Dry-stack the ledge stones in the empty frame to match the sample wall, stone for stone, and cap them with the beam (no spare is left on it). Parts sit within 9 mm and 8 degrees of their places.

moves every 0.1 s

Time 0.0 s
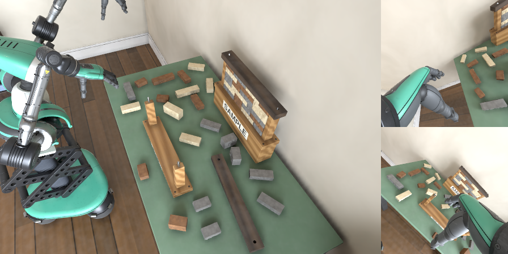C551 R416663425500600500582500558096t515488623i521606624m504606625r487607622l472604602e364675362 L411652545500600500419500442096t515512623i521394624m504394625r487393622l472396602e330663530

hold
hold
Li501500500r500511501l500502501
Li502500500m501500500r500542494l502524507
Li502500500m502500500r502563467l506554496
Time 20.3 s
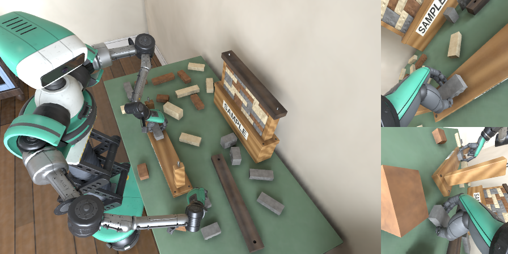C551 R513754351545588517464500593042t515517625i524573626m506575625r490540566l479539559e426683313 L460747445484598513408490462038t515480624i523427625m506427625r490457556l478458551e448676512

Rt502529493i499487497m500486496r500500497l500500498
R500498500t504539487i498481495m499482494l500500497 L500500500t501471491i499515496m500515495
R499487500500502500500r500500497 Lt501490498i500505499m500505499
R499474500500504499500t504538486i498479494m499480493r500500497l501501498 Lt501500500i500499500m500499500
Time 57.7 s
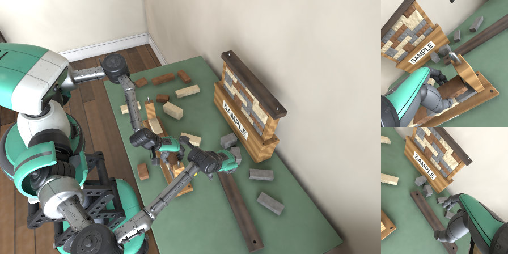C551 R527700359500600500577501564064t515507624i524586626m506587625r490540566l478539560e448660285 L483731391501600501408501460037t515480624i524428626m506428625r490457556l478458551e426666458

hold
hold
L501502497499500499500
L501506494498500498500e501512498
L501509494e501516498
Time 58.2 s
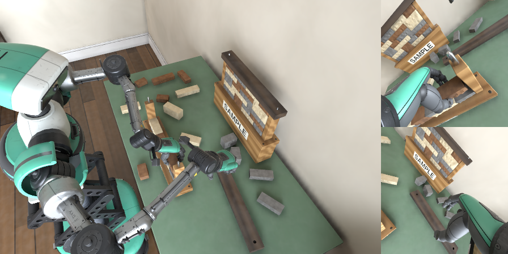C551 R527700359500600500577501564064t515507624i524586626m506587625r490540566l478539560e448659286 L484732389502600499408502460037t515480624i524428626m506428625r490457556l478458551e427668458

L500509497e501515498
L500510499e500514500
L499511500e500514500
L499511500e499513501
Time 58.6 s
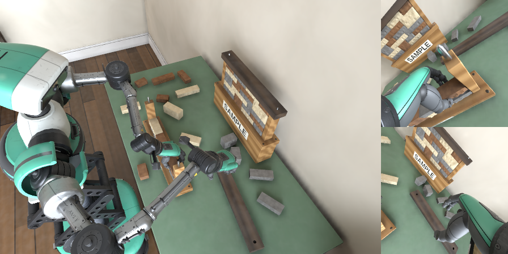C551 R527700359500600500577501564064t515507624i524586626m506587625r490540566l478539560e448660286 L484737389503600499408502460037t515480624i524428626m506428625r490457556l478458551e427674457

L500510500e499513501
L500507500e499512501
L499505500e499510501
Le499505501
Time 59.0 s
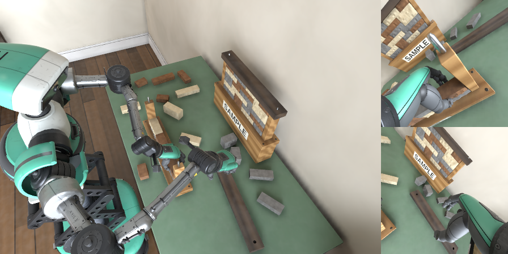C551 R527700359500600500577501564064t515507624i524586626m506587625r490540566l478539560e448660286 L484741389503600499408502460037t515480624i524428626m506428625r490457556l478458551e426679458

hold
L500499501
hold
L500499500
hold
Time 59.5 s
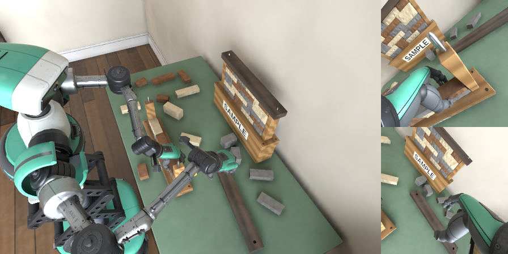C551 R527700359500600500577501564064t515507624i524586626m506587625r490540566l478539560e448660286 L484741389503600499408502460037t515480624i524428626m506428625r490457556l478458551e426680458

R502503505500502500500 Lt501480495i499511497m500510497
R507509514500506500500 L500500500t499500500i500501500m500501500e499505501
R514516524500510500500 Lt500501500i500499500m500499500e498509501
R520522533500513500500 Lt500501500i500498500m500498500
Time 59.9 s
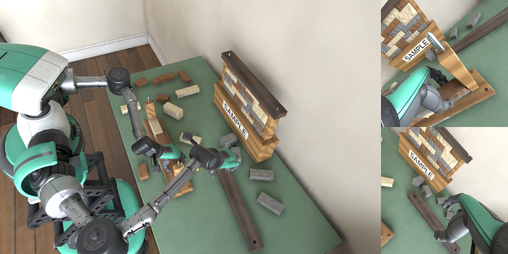C551 R529703363499600500580501559064t515507624i524586626m506587625r490540566l478539560e452658290 L484741389503600499408502460040t515483625i524428626m506427625r490457556l478458551e426682458

R522524539500515500500 L499494500i500497500m500498500e498508502
R523524540500516500500 L499486500t500501500i500497500m500497500e499506502
R523522541500516499500 L499477504t500507500i500493500m500492500r500502503l500500502
R523522541500515499500 L498468509t500511500i500488500m500487500r500501503l500501503
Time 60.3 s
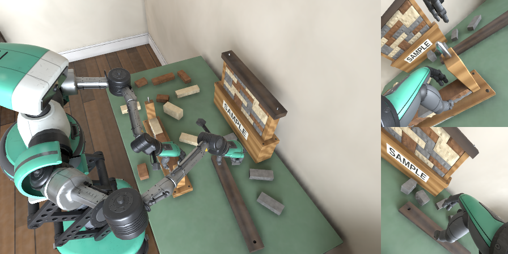C551 R539713379498600499592502540064t515507624i524586626m506587625r490540566l478539560e463655307 L484737389503600499408502460045t515484625i524424626m506424625r490457556l478458551e426683459

R523523542500515499500 L495464518t500508500i500491500m500491500r500502506l501502506
R523523542500516499500 L492463529m500496500r500501504
R522524541500516499500e513510560 L489465538l500500503e488483536
R521527538500516499500 L488469542500501501500r500500502l500500502e484484538
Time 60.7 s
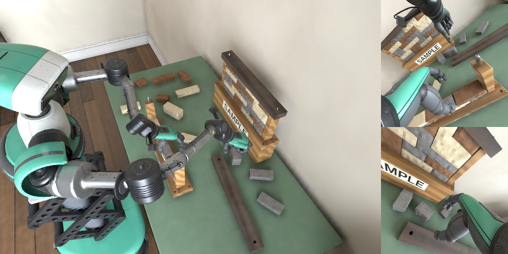C551 R550724398499600499599502516064t515507624i524586626m506587625r490540566l478539560e471658332 L481720400503600499408503460065t515493625i524414626m506413625r490459562l479460557e422677470

R516527530500513499500 L487473544500501502500r500500502e480488539
R509526518500508499500 L486477546t500499500r500500502e476491539
R504519508500504499500 L484480546500500502500r500500502l500500501e472493539
R502508502 L482483546e469495537
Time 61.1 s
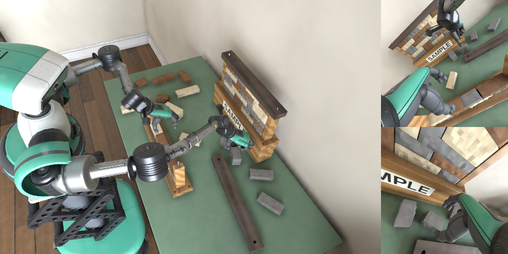C551 R554735407499600499600501502064t515507624i524586626m506587625r490540566l478539560e472665348 L475710420501600498408501461064t515493625i524414626m506413625r490459565l478460559e412672488

L481486547500500502500e466496535
L480490548500500502500r500501501e462498534
L478493548499500502500e458500531
L477497548499500502500e454501529
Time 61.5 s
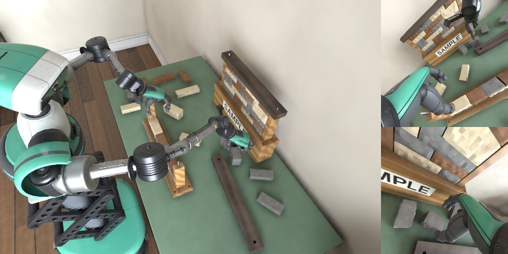C551 R555735407499600499600501502064t515507624i524586626m506587625r490540566l478539560e472666348 L466706441499600497408498461064t515493625i524414626m506413625r490460566l478460559e395672502

L476500547500500502500e452505525
L475503547500500502500e451507520
L474505546500501502500e446504517
L474508546500501502500e444501513
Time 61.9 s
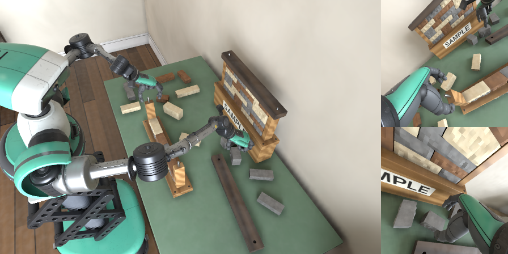C551 R555735407499600499600501502064t515507624i524586626m506587625r490540566l478539560e472666348 L455707461497600497408496462064t515493625i524414626m506413625r490460566l478460559e373674512

L474509545500500502500
L473512544
L472513543500500502500
L472514542
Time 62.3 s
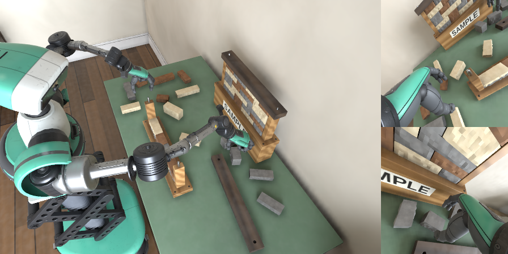C551 R555735407499600499600501502064t515507624i524586626m506587625r490540566l478539560e472666348 L445711478495600497408494462064t515493625i524414626m506413625r490460566l478460559e348673514

L472515542499500502500
L472516543
L472517543500500501500
L472517542500500501500
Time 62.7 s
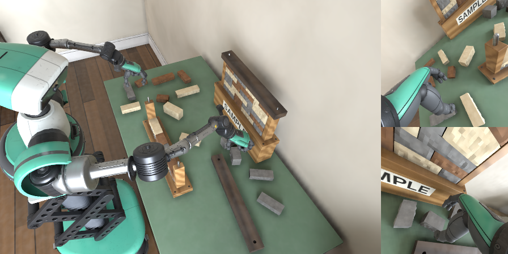C551 R555735407499600499600501502064t515507624i524586626m506587625r490540566l478539560e472666348 L432718496493600496408492462064t515493625i524414626m506413625r490460566l478460559e328669509

L473518541500500502500
L473520541500500502500e478497488
L474524539
L477528535500500501500
